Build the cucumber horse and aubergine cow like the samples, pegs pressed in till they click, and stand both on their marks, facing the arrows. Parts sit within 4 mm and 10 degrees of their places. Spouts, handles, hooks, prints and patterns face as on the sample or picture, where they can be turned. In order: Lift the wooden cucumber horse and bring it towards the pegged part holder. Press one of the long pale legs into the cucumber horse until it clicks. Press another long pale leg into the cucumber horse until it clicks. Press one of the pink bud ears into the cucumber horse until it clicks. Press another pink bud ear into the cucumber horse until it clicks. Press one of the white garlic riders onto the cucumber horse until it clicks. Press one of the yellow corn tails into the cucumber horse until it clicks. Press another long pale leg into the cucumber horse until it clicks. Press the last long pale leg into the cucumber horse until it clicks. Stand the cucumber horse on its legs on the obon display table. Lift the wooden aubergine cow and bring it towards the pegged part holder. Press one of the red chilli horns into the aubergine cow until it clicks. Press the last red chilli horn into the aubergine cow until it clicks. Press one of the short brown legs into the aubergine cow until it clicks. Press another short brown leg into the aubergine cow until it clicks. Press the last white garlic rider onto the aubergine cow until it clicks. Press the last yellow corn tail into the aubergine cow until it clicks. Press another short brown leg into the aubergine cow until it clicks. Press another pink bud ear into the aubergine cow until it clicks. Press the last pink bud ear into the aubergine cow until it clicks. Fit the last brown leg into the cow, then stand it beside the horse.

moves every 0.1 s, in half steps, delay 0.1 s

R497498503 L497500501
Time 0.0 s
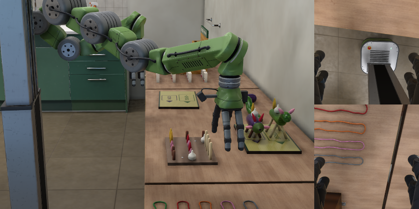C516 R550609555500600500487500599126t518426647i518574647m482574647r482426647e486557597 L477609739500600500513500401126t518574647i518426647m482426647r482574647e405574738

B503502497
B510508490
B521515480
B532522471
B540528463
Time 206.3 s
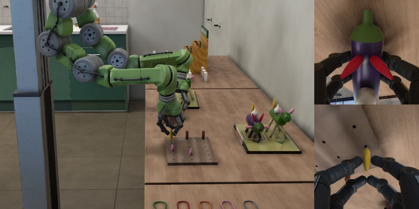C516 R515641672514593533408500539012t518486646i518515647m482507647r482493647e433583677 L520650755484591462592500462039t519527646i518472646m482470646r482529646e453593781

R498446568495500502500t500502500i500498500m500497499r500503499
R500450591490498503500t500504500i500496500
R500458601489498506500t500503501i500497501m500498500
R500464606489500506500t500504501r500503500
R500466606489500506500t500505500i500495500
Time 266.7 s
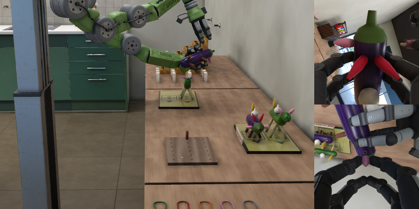C516 R555567768541590486491519598007t519488646i518511647m482506645r482495646e473538731 L548588761522472407463409519039t518531647i518476645m482473645r482532647e465578798

Li502534483m502533485r502464487
R497498492 Lt500475492i502534483m502533485r502464487
Li502533484m502533485r502464487
R496498494 Li502532484m502533485r502464487
Li502533484m502533485r502464487
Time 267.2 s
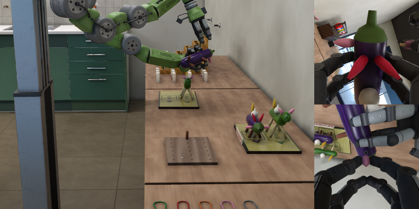C516 R555567768541590486491519598007t519488646i518511647m482506645r482495646e473539730 L548588761522472407463409519039t518531647i518476645m482473645r482532647e465578798

Li502533484m502533485r502464487
Li502533484m502533485r502464487
R500504496 Li502533484m502533485r502464487
R503512493505498498500 Li502533484m502533485r502464487
R504516491 Li502533484m502533485r502464487
R503516493 Li502533484m502533485r502464487
R502512494503500499500 Li502533484m502533485r502464487
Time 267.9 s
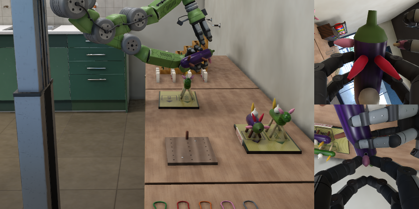C516 R556570767542590489491517598007t519488646i518511647m482506645r482495646e473542729 L548588761522472407463409519039t518531647i518476645m482473645r482532647e465578798

R501510496 Li502533484m502533485r502464487
R501508496 Li502533484m502533485r502464488
R501506496 Li502533484m502533485r502464488
R500506496 Li502533484m502533485r502464488
Li502533484m502533485r502464487
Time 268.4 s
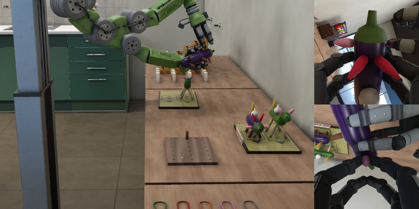C516 R557573767542590489491516598007t519488646i518511647m482506645r482495646e474544728 L548588761522472407463409519039t518531647i518476645m482474645r482532647e465578798

Li502533484m502533485r502464487
Li502533484m502533485r502464488
Li502533484m502533485r502464488
R497500497t500507497i500492497m500493497r500507497 Li502533484m502533485r502464488
Rt500501500i500499500m500499500r500501500 Li502533484m502533485r502464488
Rt500499500i500501500m500501500r500499500 Li502532485m502533485r502464488
R497500497t500498500i500501500m500502500r500499500 Li502532485m502533485r502464488
Rt500498499i500502499m500502499r500498499 Li502533485m502533485r502464488
Rt500497500i500502500m500502500r500497500 Li502533484m502533485r502464488
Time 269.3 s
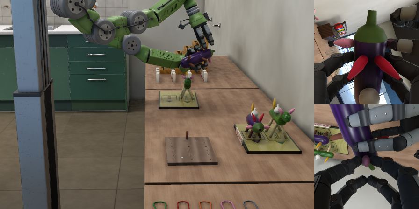C516 R557573767542590490491516598011t519486647i518513647m482508646r482493646e474544728 L548588761522472407463409519039t518531647i518476645m482474645r482532647e465578798

R494494498497500501500t500497500i500503500m500503500r500497500 Li502533484m502533485r502464488
R490484498497500503500t500499500m500506500r500494500 Li502533484m502533485r502464488
R490480498497502503500t500501500m500506501r500494501 Li502533484m502533485r502464488
Rt500501500 Li502533484m502533485r502464488
R496494499500500500500 Li502533484m502533485r502464488
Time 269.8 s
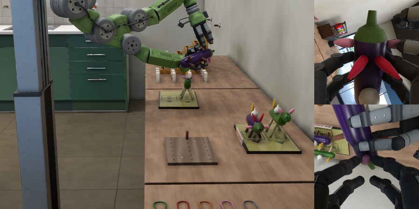C516 R556571767540591487491518598016t519484646i518516647m482514646r482486646e474541729 L548588761522472407463409519039t518531647i518476645m482474645r482532647e465578798

Li502533484m502533485r502464488
R497498497m500501500r500499500 Li502533484m502533485r502464488
Rt500505500i500494500m500495500r500505500 Li502533484m502533485r502464488
Li502533484m502533485r502464488
R496500499t500505500i500494500m500495500r500506500 Li502533484m502533485r502464488
Rt500505500i500493499m500495500r500506500 Li502533484m502533485r502464488
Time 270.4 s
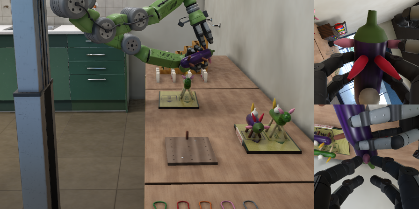C516 R556571767540591487491518598008t519488647i518512647m482511647r482489647e474541729 L548588761522472407463409519039t518531647i518476645m482474645r482532647e465578798

Rt500499500i500499499m500495500r500506500 Li502532485m502533485r502464488
Rt500499500m500495500 Li502532485m502533485r502464488
Rt500507497i500490496m500493497r500507496 Li502533484m502533484r502464487
Rt500517493i500477490m500481490r500519489 Li502533484m502533485r502464488
Rt500524488i500467482m500471481r500529481 Li502533484m502533485r502464488
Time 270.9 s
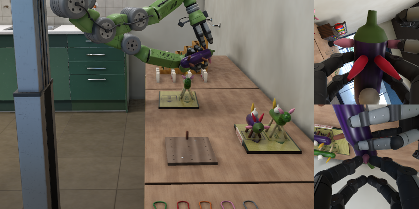C516 R556571767540591487491518598005t519489647i518510647m482506647r482494646e474541729 L548588761522472407463409519039t518531647i518476645m482474645r482532647e465578798

Rt500525486i500466479m500470479r500530479 Li502532485m502533485r502464488
Rm500470480r500530480 Li502532485m502533485r502464488
R497500497m500471481 Li502533484m502533485r502464488
R500506496 Li502533484m502533485r502464488
R502514494 Li502532485m502533485r502464488
R503520493 Li502532485m502533485r502464488
R506526491 Lt499477493i502533485m502534485r502465488
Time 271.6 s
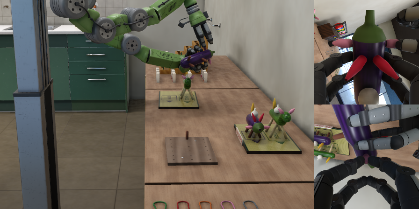C516 R557573767540591488491517598003t519491646i518509647m482505645r482496645e474542729 L548589761522472407464409519039t518528647i518474645m482472645r482531647e465578798

R506532490 Li502534485m502535485r502466488
R507536488 Li502535485m502536485r502466488
R507538488 L498486499501498496500t500478491i500535487m500535488r500466486
R508540486
R508538486 L497482501
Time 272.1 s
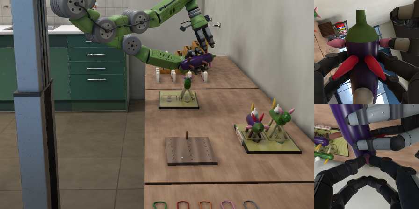C516 R559577766540591488491517598003t519493645i518511647m482505645r482496645e475544729 L548590760522473406466408519039t519520644i518465647m482464647r482523645e465578798

Li500542484m500541485r500472488
Rt500520490
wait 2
R503526488
R503528488
hold
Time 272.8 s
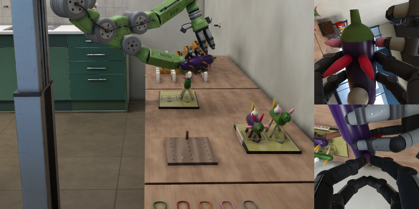C516 R559578766540591488491516598003t519493644i518512647m482505645r482496645e475545728 L548591760522473406467407519039t519517643i518462648m482462647r482521644e465578798

R503526488
hold
hold
R505532487
R508538486
R506536485
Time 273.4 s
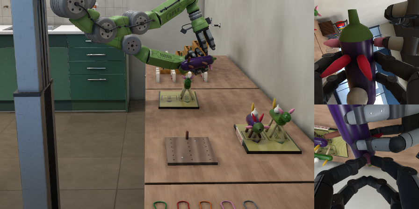C516 R560579766540591488491516598003t519493644i518512647m482505645r482496645e476545728 L548591760522473406468407519039t519516643i518460647m482461647r482520643e465578798

Lt499489496r500476491
hold
hold
R490494492t500510496i500479492m500484492r500516492e501520496 Le503490503
R481464499t500501500i500499500m500499500r500501500
R483470500t500499500i500501500m500501500r500499500
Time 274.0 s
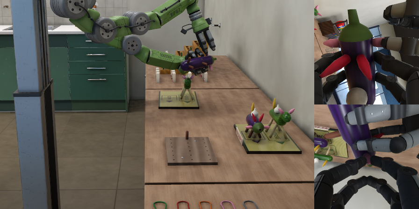C516 R559577766540591488491517598004t519493645i518512647m482506646r482495646e475545729 L548590760522472406467408519039t519518644i518463647m482462647r482521644e466577798

R490488498t500499499i500502499m500501499r500499499 Lt500484493i500540486m500541486r500473489
R495498496t500499499i500502499m500501499r500499499 Lt500481491i500536487m500537487r500470486
R497496497t500498500i500502500m500502500r500498500
R492482499t500490501i500506500m500510501r500490501
R483464500r500489501
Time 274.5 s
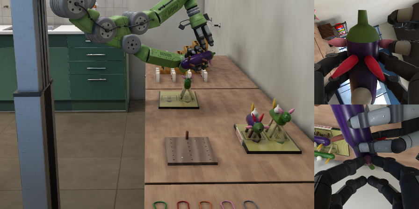C516 R557574767540591487491518598010t519490645i518516647m482509646r482492646e475545730 L548588761522472407463409518039t519522645i518467647m482465647r482524645e465577798

R473440491500502500500t500494501i500503499m500508500
R466432478500504500500i500500499m500504500
R464462445502512501500i500499500r500498500
R464504412502522501500
R468536397504530501500
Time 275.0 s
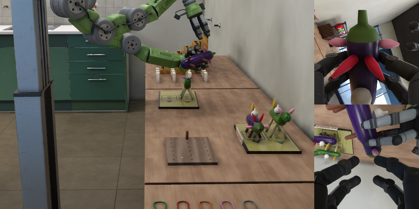C516 R550563760540591486497517599022t519482646i518520646m482518646r482482647e471545725 L548588761522472407463409518039t519522645i518467647m482465647r482524645e465577798

R471548400504536500500
R476556404503540499500t500499501
R477560407502540501500
R476564410502540501500
R476566410501540498500
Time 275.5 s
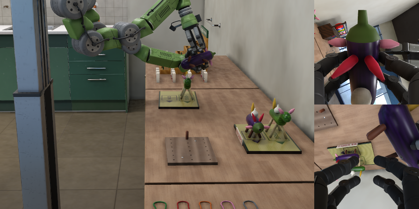C516 R544577734534591478528513595022t519481647i518519647m482518646r482481646e464560712 L548588761522472407463409518039t519522645i518467647m482465647r482524645e465577798

R478568411501540496500
R478570411501538496500
R479570414500538496500 Li500535488m500537488
R480572416500538496500
R481574419500538496500
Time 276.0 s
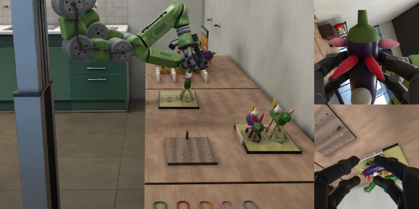C516 R539595712528590468560509579023t519481647i518519647m482518646r482481646e458575702 L548588761522472407463409518039t519522645i518467647m482465647r482524645e465577798

R480574421499538493500
R479576423499538493500
R481578423499536491500
R482580426497536490500
R483582430497536490500
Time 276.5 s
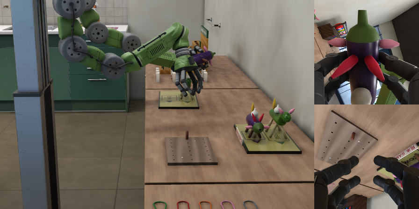C516 R534616691522589459584505554023t519481647i518519647m482518646r482481646e451589694 L548588761522472407463409518039t519522645i518467647m482465647r482524645e465577798

R485586436497532492500 Lt500480491r500469485
R486590443497526492500
R489588459498516495500
R492582473500508496500
R494564487
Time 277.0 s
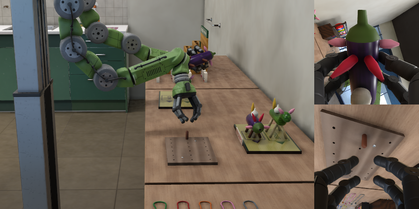C516 R531639676516587453594501534023t519481647i518519647m482518646r482481646e446597689 L548588761522472407463409518039t519522645i518467647m482465647r482524645e465577798

R497542497
R497518501
hold
hold
R498498499
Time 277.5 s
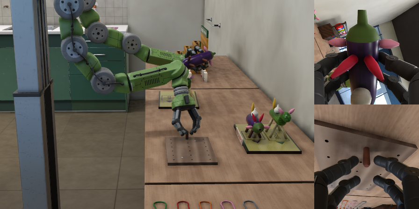C516 R531647676517586453594500533023t519481647i518519647m482518646r482481646e445598689 L548588761522472407463409518039t519522645i518467647m482465647r482524645e465577798

hold
hold
hold
R499498502
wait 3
R496502499t500506500i500495500m500496500r500505500
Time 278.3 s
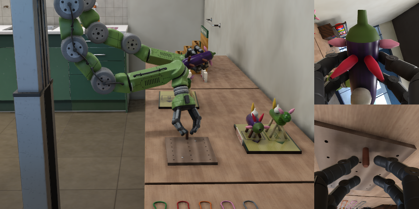C516 R531647676517586453594500533023t519481647i518519647m482518646r482481646e445598689 L548588761522472407463409518039t519522645i518467647m482465647r482524645e465577798

Li499535489r499468485
R499502497t500506500i500495500m500496500r500505500
Rt500506500i500495500m500496500r500505500
Rt500506500i500495500m500496500r500505500
Rt500501500i500497500m500496500r500505500
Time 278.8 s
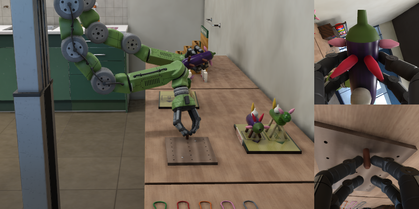C516 R531648676517586453594500533008t519489647i518514647m482513646r482488647e445598689 L548588761522472407463409518039t519522644i518467647m482465647r482524645e465577798

Ri500499499m500495500r500505500
R498498499m500495500r500505500
R498490499m500495500r500505500
R498478499m500495500
R497464501t500506497i500493497m500495497r500506497
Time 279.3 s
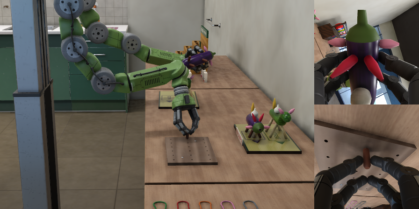C516 R531646676517586453594500533009t519488647i518514647m482507647r482494647e445598689 L548588761522472407463409518039t519522644i518467647m482465647r482524645e465577798

R500450506502500501500t500511496i500487495m500489494r500512494
R508432523508498501500t500513494i500482492m500485491r500516490
R516416541514498502500r500515492 Li499535489m499536489r499468484
R521410554523496503500
R524410559529494503500
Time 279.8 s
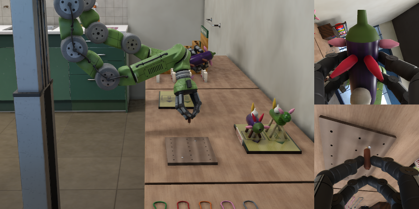C516 R534628684517591462594497535006t519491646i518512646m482506645r482495646e451592691 L548588761522472407463409518039t519521644i518467647m482465647r482524644e465577798

R527412562533492505500
R526414564533492505500
R528414565533492503500
R527416567533494503500
R526418569533494503500
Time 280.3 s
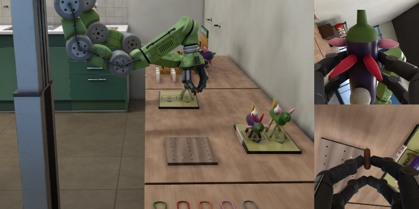C516 R542605702516598491591489539006t519491646i518512646m482506645r482495646e464579693 L548588761522472407463409518039t519521644i518467647m482465647r482524644e465577798

R525420571533492503500
R525422571533492503500
R525424571533492503500
R525426572534494501500
R523430576532494500500
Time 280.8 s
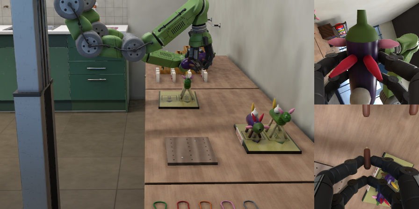C516 R549585723513597521589480541006t519491646i518512646m482506645r482495646e476565696 L548588761522472407463409518039t519521644i518467647m482465647r482524644e465577798

R521438582526494500500
R517452580519496501500
R507482563511498500500
R498506542
R494512519
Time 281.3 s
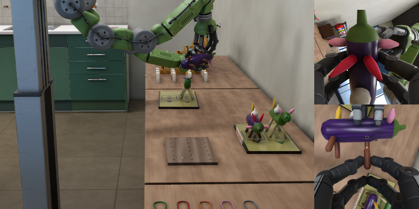C516 R553577741511593535588475540006t519491646i518512646m482506645r482495646e484561702 L548589761522472407463409518039t519521644i518467647m482465647r482524644e465577798

hold
hold
R495500496
R496500499
R491504505499502497500
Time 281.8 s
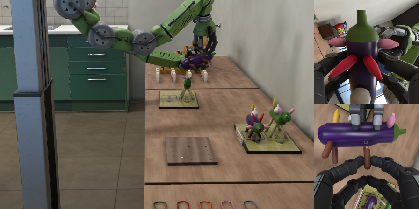C516 R553578742511593535588474540006t519491646i518512646m482506645r482495646e484562702 L548588761522472407463409518039t519521644i518467647m482465647r482524644e465577798

R489508511495502496500
R489510511
R493508508498502499500
R495508507
R495506507 Lt500480491i499535489m499537489r499468484
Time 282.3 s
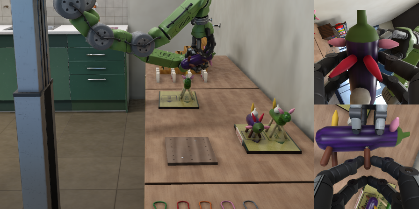C516 R552580745513594533588474539006t519491646i518512646m482506645r482495646e482564704 L548588761522472407463409518039t519521644i518467647m482465647r482524644e465577798

hold
R496500499
hold
Li499536489m499538488r499468484
Rt500513494i500479490m500482491r500518490
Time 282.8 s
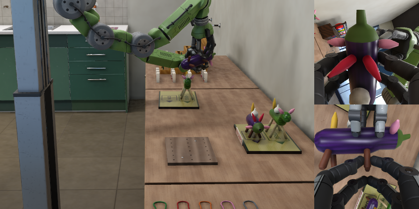C516 R552581746513594533588474539006t519491646i518512646m482506645r482495646e482565705 L548589761522472407463409518039t519521644i518466647m482464647r482523644e465577798

R496500499t500520489i500469483m500473483r500528482
R496502500t500522488i500467481m500470481r500530480
R494504504
R495510507t500522488
R494512510 Li499537489m499538488r499469485
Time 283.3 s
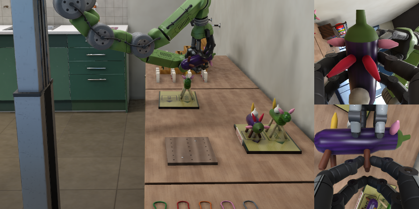C516 R551582747514594533588474539004t519491646i518511646m482506645r482496645e481565705 L548589761523473407463409518039t519520644i518466647m482464647r482523644e465577798

R492514510
R493512508 Li499538488m499539488r499469485
hold
Lt499482493i499539488m499540488r499470486
Li499539488m499540487r499470486
Rt500517491i500475487m500477487r500523486
R495502496t500506497i500491496m500492496r500508496
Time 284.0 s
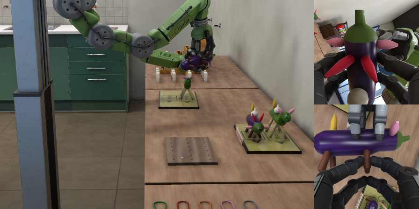C516 R551582748514593533588473539004t518491646i518511646m482506645r482496645e481566705 L548589762523473407464409518039t519520643i518465648m482463647r482522643e465577798

R497494492t500499500i500500501m500501500r500499500
Rt500499500i500501500m500501500r500499500
R497498497t500499500i500502500m500501500r500499500 Li499538487m499540487r499470485
Rt500498500i500502500m500502500r500498500 Li499538487m499540487r499470485
R495498496t500495500i500506500m500507500r500493500 Li499538488m499540487r499470486
